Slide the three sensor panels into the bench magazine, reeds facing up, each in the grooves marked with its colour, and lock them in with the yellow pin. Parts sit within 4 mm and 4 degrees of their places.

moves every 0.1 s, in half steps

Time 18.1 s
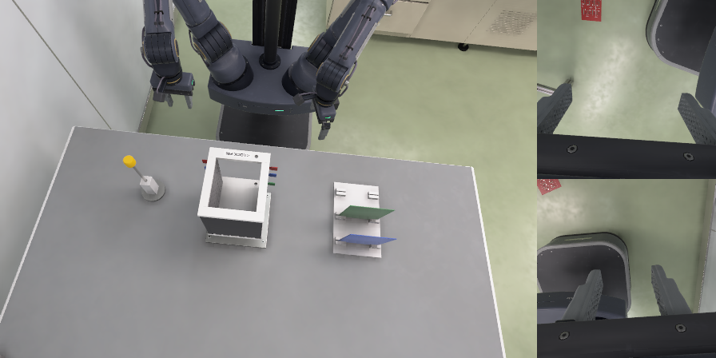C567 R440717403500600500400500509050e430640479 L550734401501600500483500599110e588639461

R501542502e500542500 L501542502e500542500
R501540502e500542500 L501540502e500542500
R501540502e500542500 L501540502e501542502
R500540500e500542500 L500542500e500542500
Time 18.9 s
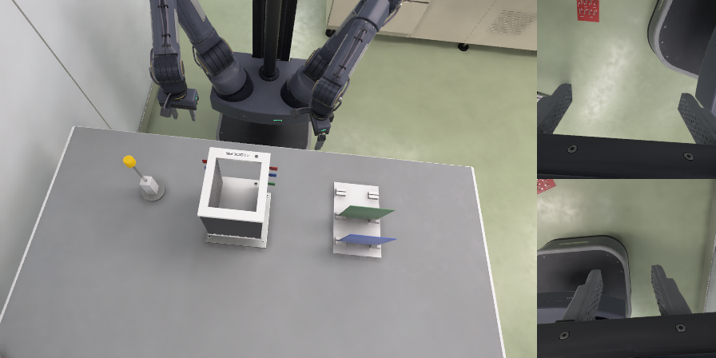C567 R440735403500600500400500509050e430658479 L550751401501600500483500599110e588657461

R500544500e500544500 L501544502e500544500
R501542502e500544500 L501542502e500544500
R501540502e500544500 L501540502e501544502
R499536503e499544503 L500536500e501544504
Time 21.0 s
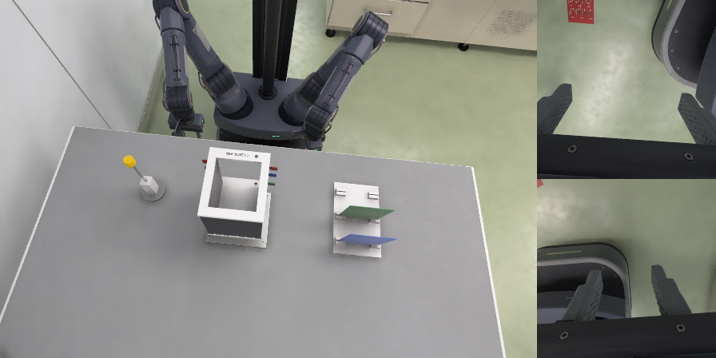C567 R440767404500600500400500509050e430690479 L550784401501600500483500599110e588689461

R500538500e500544500 L500538500e501544502
R500528500e497544503 L501528502e504544507
hold
hold
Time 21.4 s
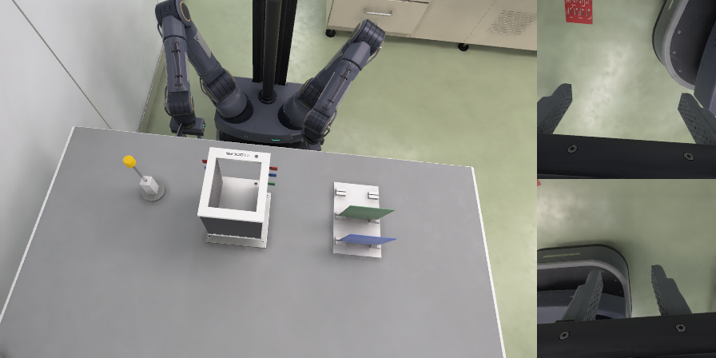C567 R440772403500600500400500509050e429698479 L550789402501600500483500599110e588698462

hold
hold
hold
L500512494
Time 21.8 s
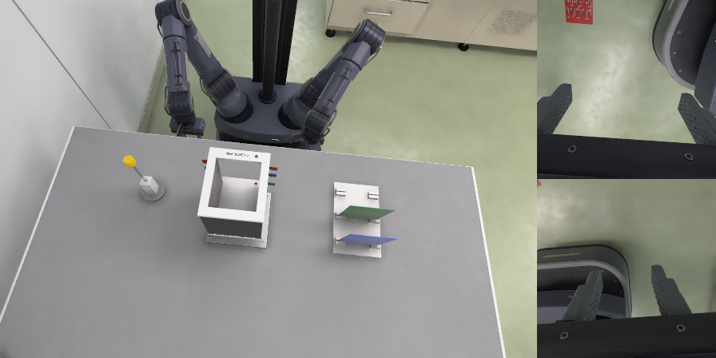C567 R440772403500600500400500509050e429698479 L550789401501600500483500599110e588697461

L498526486
L496544476
L494560464
L493578452
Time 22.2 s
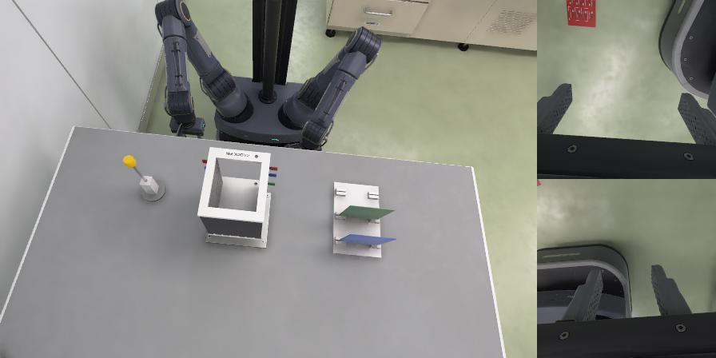C567 R440772403500600500400500509050e429698479 L549800395501600500483500599110e584697452

L490590444
L488596443
L485598442
L485598442
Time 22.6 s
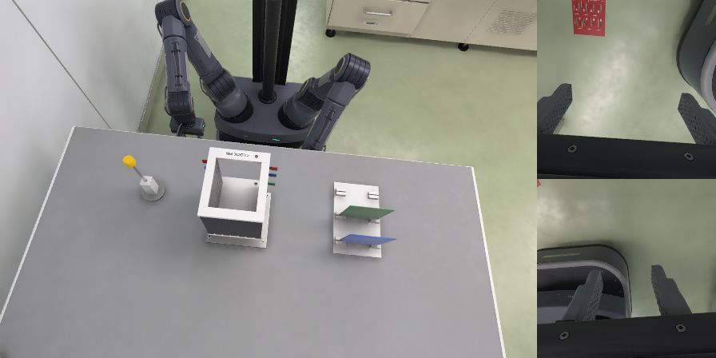C567 R440772403500600500400500509050e429698479 L547820383501600501483499599110e574701430

L486598444
L486600446
L484600446
L485600448
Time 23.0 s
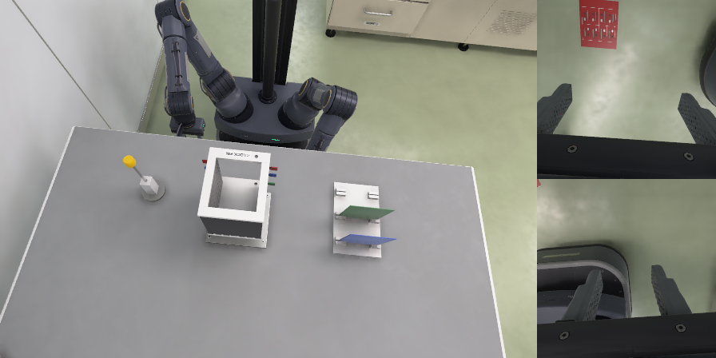C567 R440772403500600500400500509050e429698479 L544841372501600501483499599110e566714409

L486602450
L486604452498498501500
L486602456
L486604458
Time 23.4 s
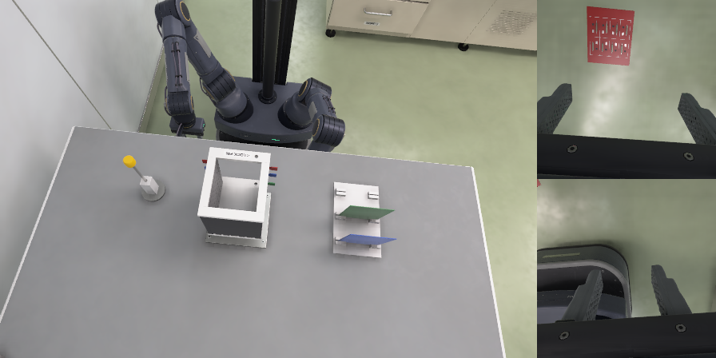C567 R440772403500600500400500509050e429698479 L541863362501600501482500598110e559731394

L487608460
L489608466
L490610470
L491608473
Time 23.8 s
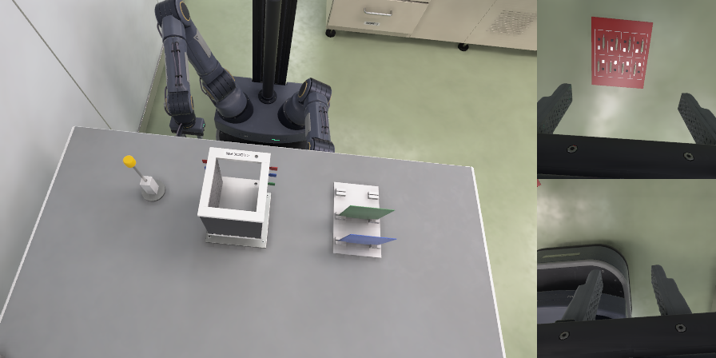C567 R440772403500600500400500509050e429698479 L538886355501600501482500598110e555753384

L493606479
L496596487
L497584492
L498558494
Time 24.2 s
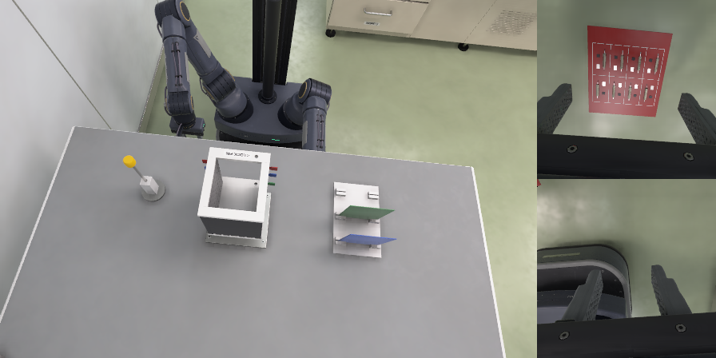C567 R440772403500600500400500509050e429698479 L537905353501600501482500598110e553774381

L499538498
L499518498
hold
hold
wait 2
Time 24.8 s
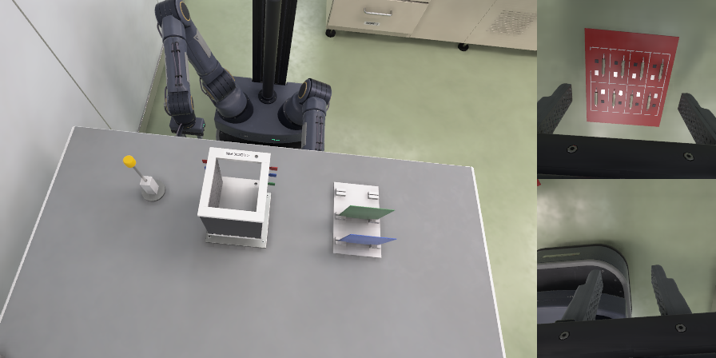C567 R440772403500600500400500509050e429698479 L537909353501600500482500598110e553779381

hold
L502498499
hold
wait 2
L498514501501500502500
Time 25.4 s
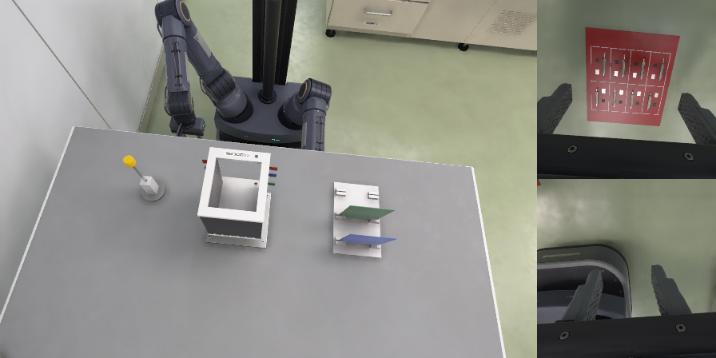C567 R440772403500600500400500509050e429698479 L538909352501600500482500598110e553779381

L498526501
L499534503
L498528501
L499520503
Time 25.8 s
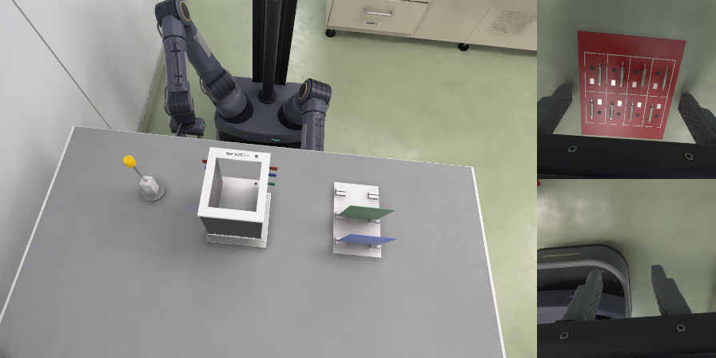C567 R440772403500600500400500509050e429698479 L537915353500600501482499598110e554785381

hold
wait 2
L500500500
L500502500
L500504500
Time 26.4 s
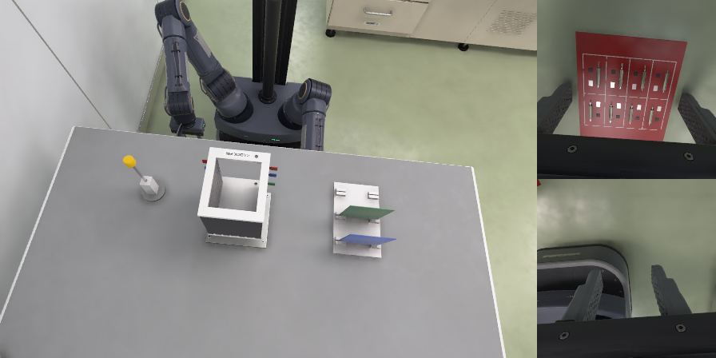C567 R440772403500600500400500509050e429698479 L537916353500600500482500598110e553786382

L500506500
L500506500498500501500
L500506500
L500498500500500500500
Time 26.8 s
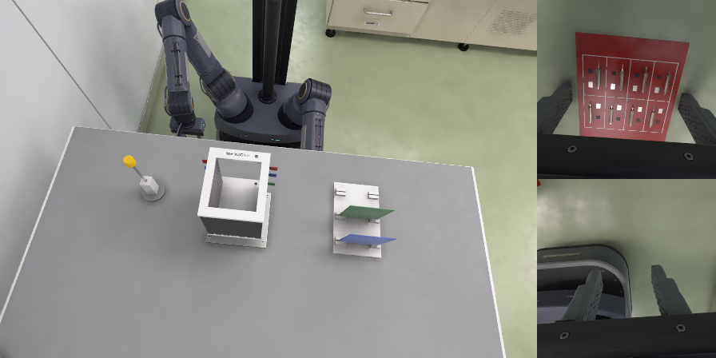C567 R440772403500600500400500509050e429698479 L537917353500600500482500598110e553787382

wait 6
L500500500
L500502500500500500495
hold
hold
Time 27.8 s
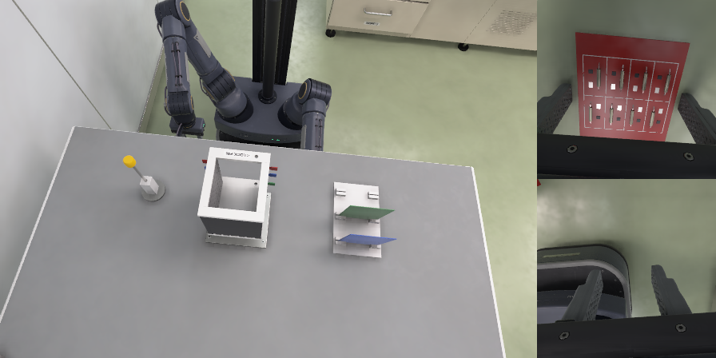C567 R440772403500600500400500509050e429698479 L537917353500600500482500598110e553787382

hold
L500502500500500500495
hold
L500502500499502503495
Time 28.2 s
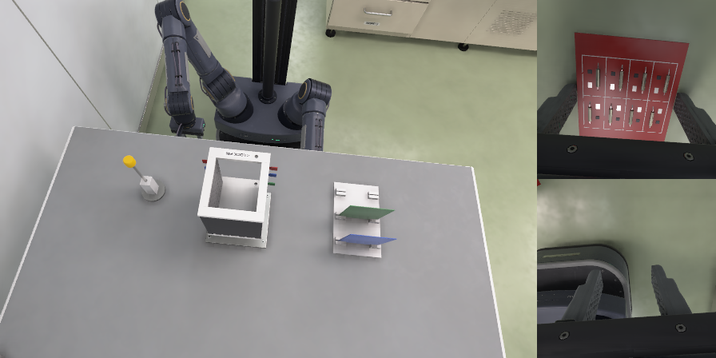C567 R440772403500600500400500509050e429698479 L537917352500600500482500598101e553787382

L501500502
L501502502500500500500
hold
L500502500500500500495
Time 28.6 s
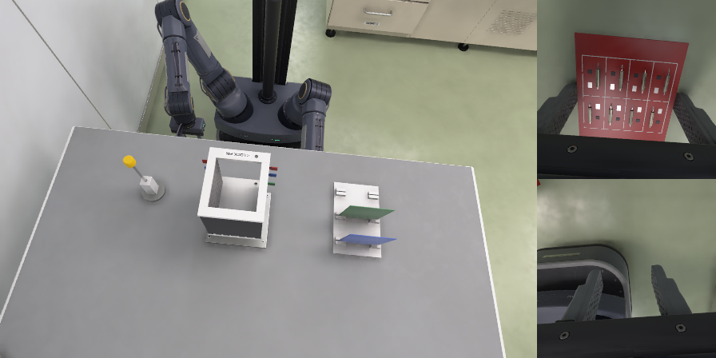C567 R440772403500600500400500509050e429698479 L537917353500600500483500598099e554787382

hold
hold
L500494500
L499488503
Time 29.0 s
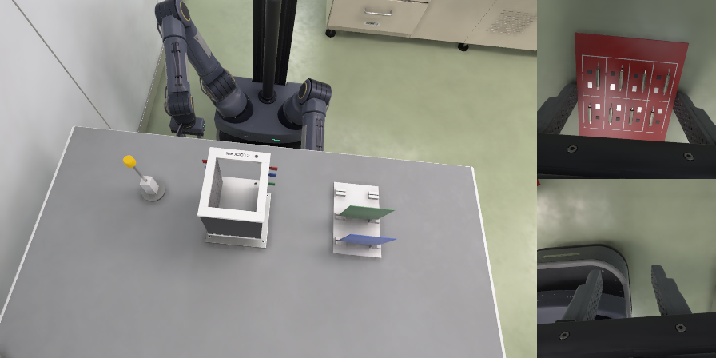C567 R440772403500600500400500509050e429698479 L537917353499600500483500598099e554787382

L498480501
L500474500
L501470497
L500472500
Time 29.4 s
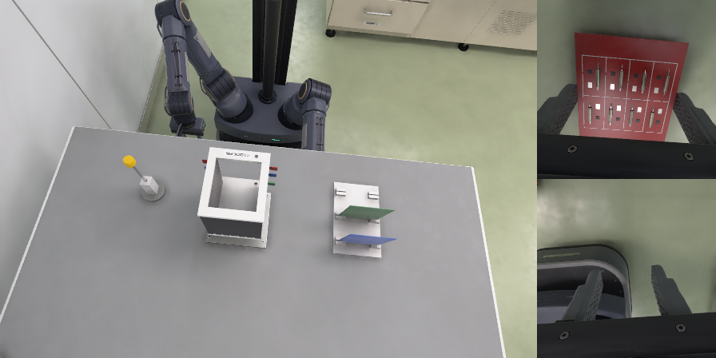C567 R440772403500600500400500509050e429698479 L537912353499600500483500598099e554782381

L500476500
L500482500
L499488498
hold
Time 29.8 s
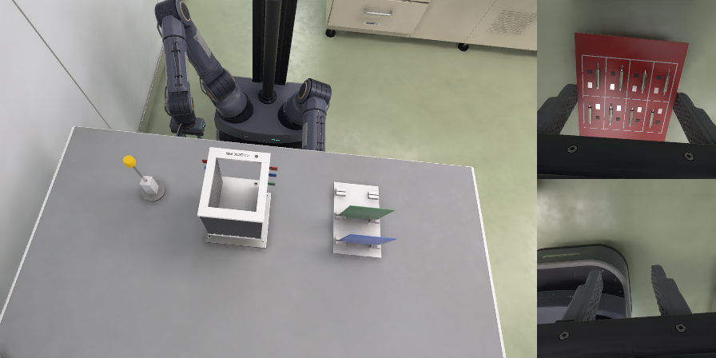C567 R440772403500600500400500509050e429698479 L537909353499600500483500598099e554779381

hold
hold
L501490502
L501478502
L501462502
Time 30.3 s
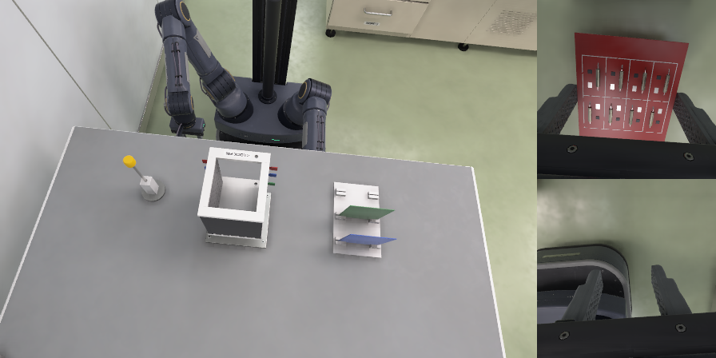C567 R440772403500600500400500509050e429698479 L537906353499600500483500598099e554777381

L501450502
L500436506
L499420511500498500500
L499408515500490500500
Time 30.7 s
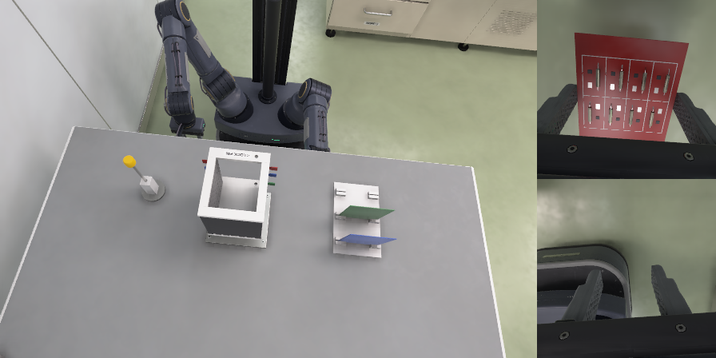C567 R440772403500600500400500509050e429698479 L537892354499600499481501598099e554764382

L499404521500480500500
L500400525502472499500
L499398530502468499500
L498398532502468499500
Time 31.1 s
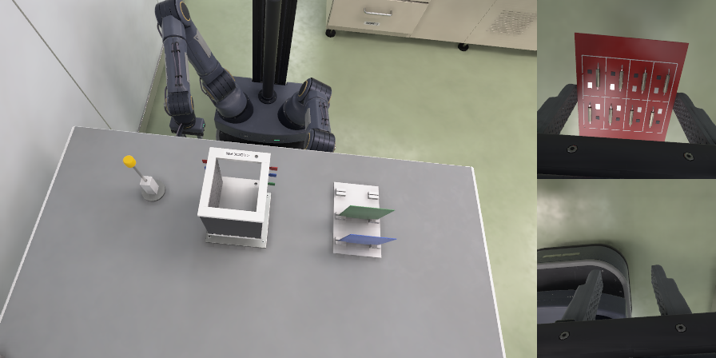C567 R440772403500600501400500509050e429698479 L537871360500600499462500592099e554744388

L499400536500468500500
L500402538500468500500
L498402539502470499500
L498400539502470499500
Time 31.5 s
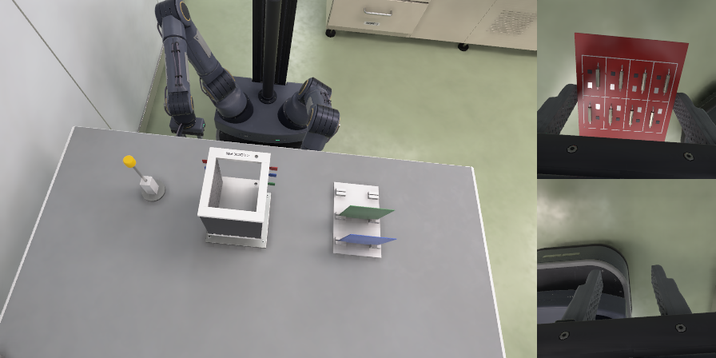C567 R440772403500600501400500509050e429698479 L537850368500600500442500582099e554725399

L499400540502470499500
L499404542500470500500
L499402542500470500500
L499402540500470500500
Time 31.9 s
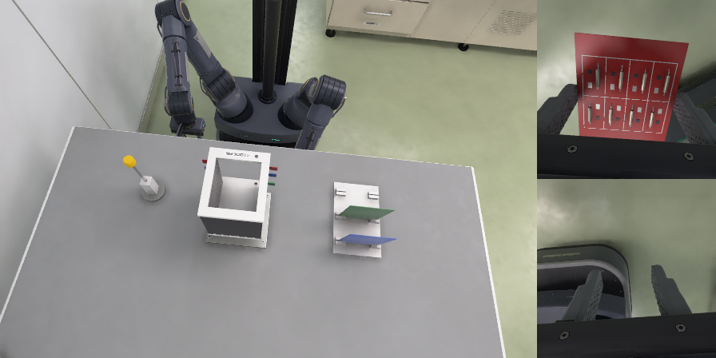C567 R440772403500600501400500509050e429698479 L537830376500600499426500567099e556709415

L499402540502470499500
L499400540502472499500
L501400540500472500500
L502402537500472500500
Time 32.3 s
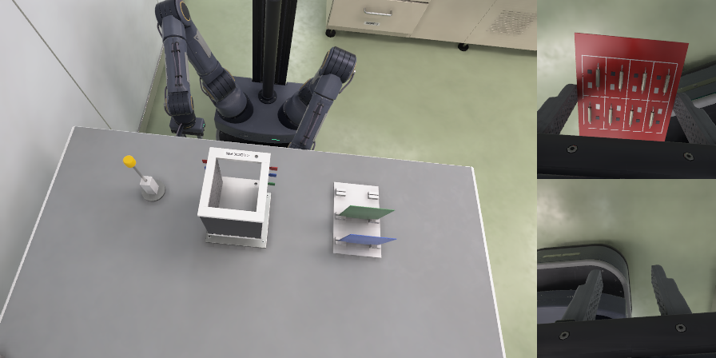C567 R440772403500600501400500509050e429698479 L536809385500600499413500550099e563699433

L501402535502472499500
L501400535502472499500
L499398534500472500500
L500400532500474500500
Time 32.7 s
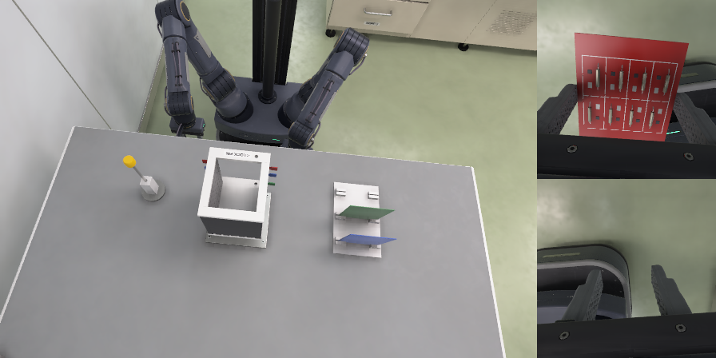C567 R440772403500600501400500509050e429698479 L536789392500600499405500531099e573695449

L501398529502474499500
L502410525502476499500
L501420521500478500500
L499432517500482500500
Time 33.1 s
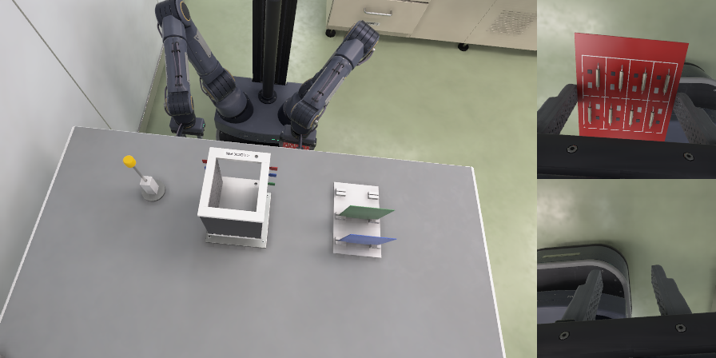C567 R440772403500600500400500509050e429698479 L537771397500600500401500515099e582696458

L500446513500486500500
L499460509500490500500
L500472506500494500500
L501486502
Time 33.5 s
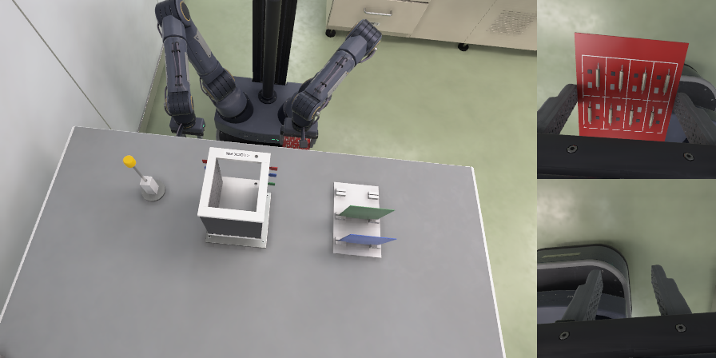C567 R440772403500600500400500509050e429698479 L537763398500600500400500509099e585696460

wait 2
L501498502
hold
R501496502 L501496502
R501490502e500490500 L500490500e498490501
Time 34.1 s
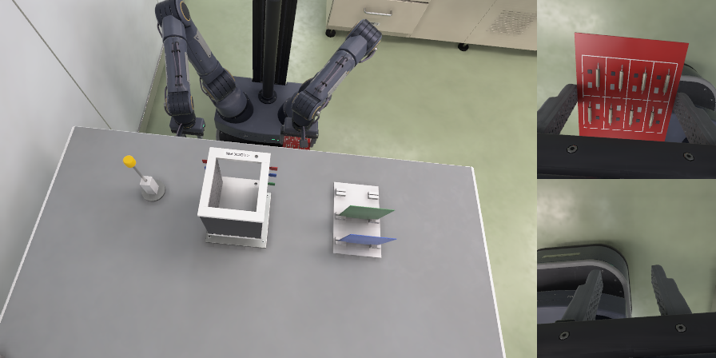C567 R440772403500600500400500509050e429698479 L537763398500600500400500509099e585696460

R500482500e500482500 L500482500e498480501
R500476500e502474499 L501476502e497474499
R501470502e500470500 L501470502e500470500
R501464502e500464500 L501462502e500464500
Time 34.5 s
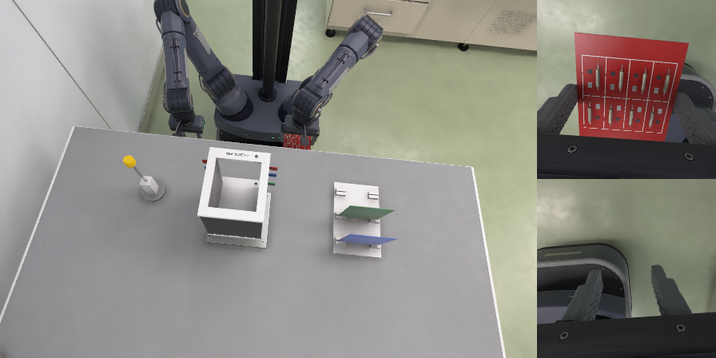C567 R440767403500600500400500509050e429693479 L537758398500600500400500509099e584691460

R501456502e500460500 L501456502e500458500
R500450500e500456500 L501450502e500456500
R500444500e498456501 L500446500e500456500
R501448502e498458501 L500450500e499456498
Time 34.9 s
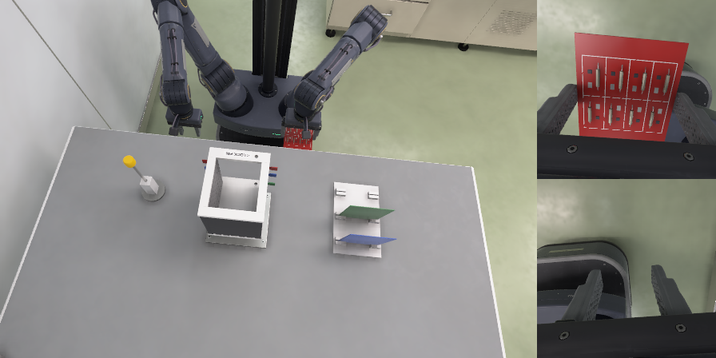C567 R440757403500600501400500509050e429684479 L537748398500600500400500509099e585683460

R501452502e500456500 L501452502e499456498
R501454502e500456500 L501452502e500456500
R500454500e500456500 L501454502e500456500
R500456500e500456500 L501456502e497456499
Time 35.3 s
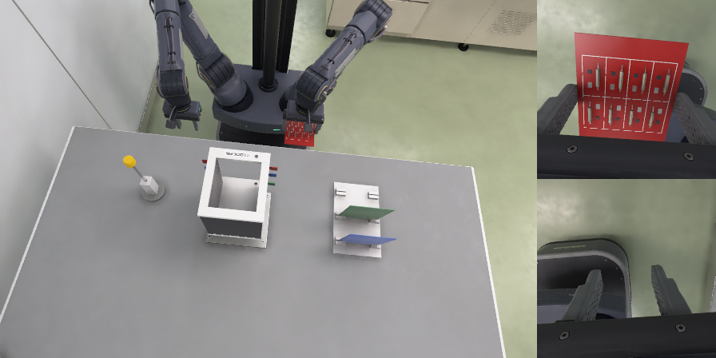C567 R440747403500600500400500509050e429675480 L537738398500600500400500509099e585673460

R501456502e502456499 L501456502e497456499
R501458502e502456499 L500458500e499456498
R501458502e500458500 L500458500e499458498
R500456500e500456500 L501456502e499456498
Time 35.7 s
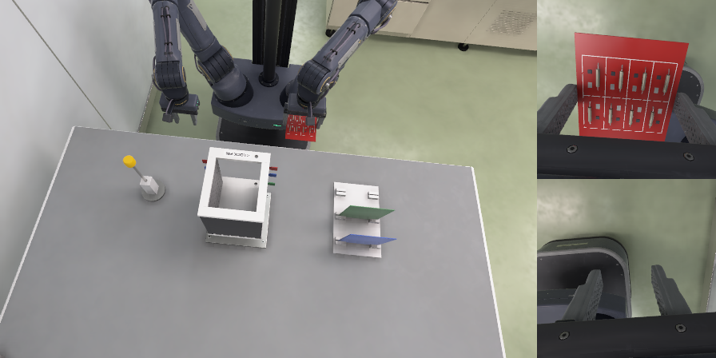C567 R440739403500600501400500509050e429666479 L537730398500600500400500509099e584664460

R501454502e500456500 L499454503e500456500
R501456502e500456500 L501456502e500456500
R501452502e500456500 L501452502e500456500
R500454500e500456500 L501454502e500456500
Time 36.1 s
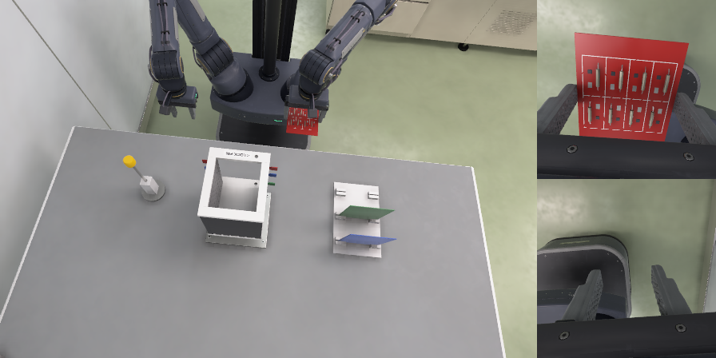C567 R440729403500600500400500509050e429657480 L537720398500600500400500509099e585655460

R500456500e500456500 L501456502e499456498
R501454502e500456500 L500454500e499456498
R501456502e500458500 L501456502e497456499
R501456502e500456500 L501456502e498456501
